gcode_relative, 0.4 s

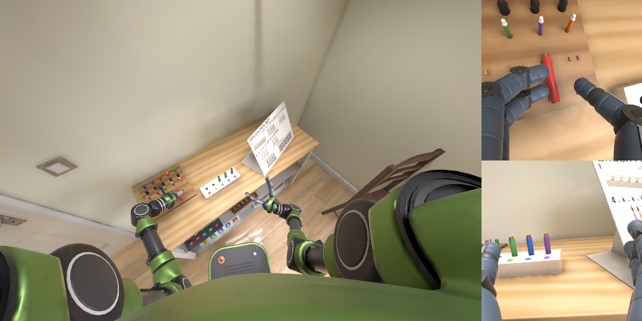R 444 -162 107, 85 45 26, 47 -88 0, 126, tips 0 -75 146, 12 74 147, -12 74 147. L 481 294 98, 62 -2 -79, 17 -97 17, 25, tips 0 22 145, 12 -21 146, -12 -21 146. Base. Camera 100 -11 940, 54 -8 -84, -15 -99 0

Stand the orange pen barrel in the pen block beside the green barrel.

T1 G91 G1 X0.3 Y0.1 Z-0.1
T2 G91 G1 X-21.7 Y90.2 Z-12.0 A-0.7 B23.8 C8.2 S25.3
